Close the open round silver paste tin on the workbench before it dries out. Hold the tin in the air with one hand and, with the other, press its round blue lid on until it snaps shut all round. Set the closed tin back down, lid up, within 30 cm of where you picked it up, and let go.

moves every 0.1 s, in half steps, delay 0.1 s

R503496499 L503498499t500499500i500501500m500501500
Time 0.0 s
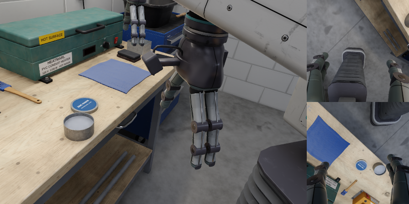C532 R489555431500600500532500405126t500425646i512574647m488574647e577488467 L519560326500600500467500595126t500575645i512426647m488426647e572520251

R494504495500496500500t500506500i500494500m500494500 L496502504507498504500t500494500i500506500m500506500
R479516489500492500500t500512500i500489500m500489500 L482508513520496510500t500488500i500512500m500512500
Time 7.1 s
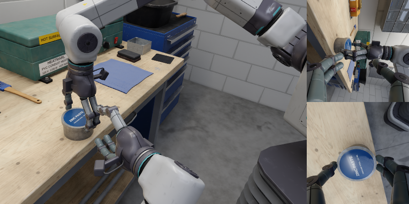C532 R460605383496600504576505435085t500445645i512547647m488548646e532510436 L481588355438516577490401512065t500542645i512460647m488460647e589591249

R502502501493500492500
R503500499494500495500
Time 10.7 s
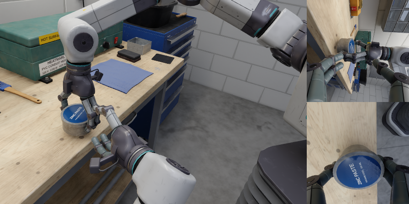C532 R459605384498600495591500458078t500450645i512545647m488546647e532514441 L478591359438515577490401512065t500542645i512460647m488460647e587593255

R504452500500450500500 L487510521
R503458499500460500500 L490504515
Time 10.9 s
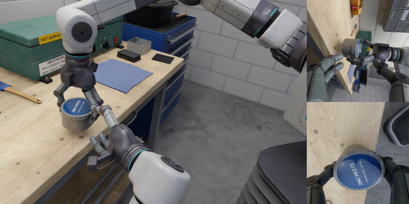C532 R459600384499600494597500477078t500450646i512545647m488546647e533514442 L476593361438516577490401512065t500542645i512460647m488460647e586594258

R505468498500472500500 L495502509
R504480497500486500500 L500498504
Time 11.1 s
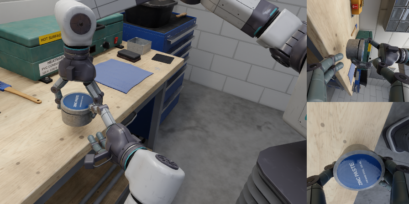C532 R459596384500600494600500491078t500450646i512545647m488546647e533513442 L475594363438516577490401512065t500542645i512460647m488460647e585594260

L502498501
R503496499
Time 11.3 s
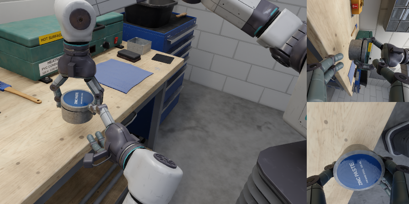C532 R459595384500600494600500495078t500450646i512545647m488546647e533513442 L475594363438515577490401512065t500542645i512460647m488460647e585594261

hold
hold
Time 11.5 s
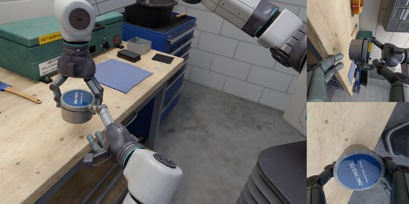C532 R459595384500600494600500494078t500450646i512545647m488546647e533513442 L474594363438515577490401512065t500542645i512460647m488460647e585594261

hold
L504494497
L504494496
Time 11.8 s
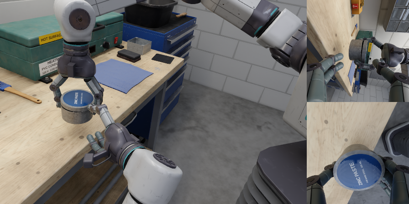C532 R459595384500600494600500494078t500450646i512545647m488546647e533513442 L474594363438515577490401512065t500542645i512460647m488460647e585594261

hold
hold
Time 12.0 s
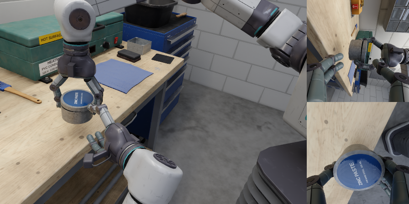C532 R459595384500600494600500494078t500450646i512545647m488546647e533513442 L475594363438516577490401512065t500542645i512460647m488460647e585594260

hold
R498506504
R492522507498500499500
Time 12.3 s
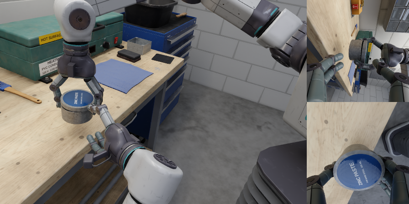C532 R459596384500600494600500494078t500450646i512545647m488546647e533514442 L475594363438515577490401512065t500542645i512460647m488460647e585594260

R489536508
R488542505496500498500
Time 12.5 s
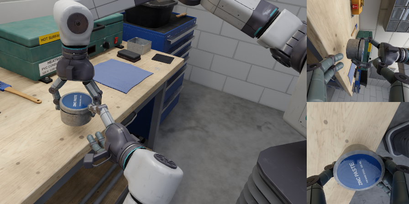C532 R457600385501600493600499494078t500450646i512545647m488546647e532516441 L475594363438516577490401512065t500542645i512460647m488460647e585594260

R494540504496500500500
R496534503
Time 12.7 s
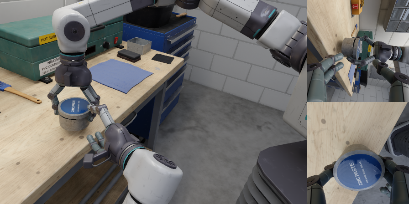C532 R456607385501600491600498494078t500450646i512545647m488546647e531518441 L474594363438516577490401512065t500542645i512460647m488460647e585594260

R502524501498500499500
R503518499t500507500i500495500m500495500
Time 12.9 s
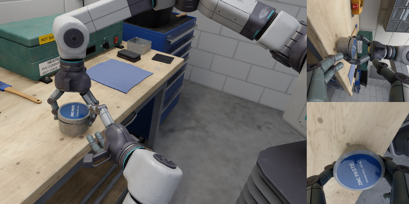C532 R456609386502600491600498494078t500450646i512545647m488546647e530520441 L475594363438516577490401512065t500542645i512460647m488460647e585594260

R503508499t500502500i500498500m500498500
R503500499t500499500i500501500m500501500
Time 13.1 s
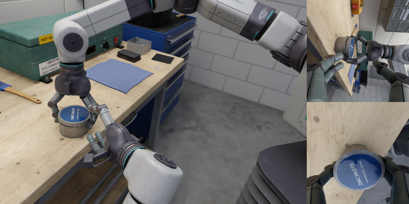C532 R456610385502600491600498494079t500450645i512545647m488546647e530521440 L475594363438515577490401512065t500542645i512460647m488460647e585594260

Rt500499500i500501500m500501500
Rt500498500i500502500m500502500
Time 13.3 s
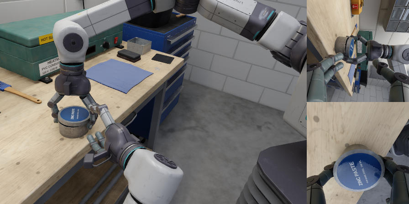C532 R456611385502600491600498494081t500449645i512546647m488547647e530521440 L475594363438515577490401512065t500542645i512460647m488460647e585594260

Rt500498500i500503500m500503500
Rt500495500i500507500m500507500
